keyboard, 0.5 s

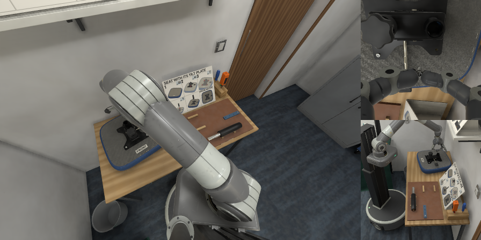R -314 716 488, -1 100 6, -56 -6 83, 3, tips 0 -16 158, 30 101 174, 0 10 160, -30 101 174. Base. Head 5 57. Camera 931, 0 84 54, 100 0 0

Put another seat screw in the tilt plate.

> a103 f16 s21 q1 x3 thumb 0 1 -1 middle 0 1 1
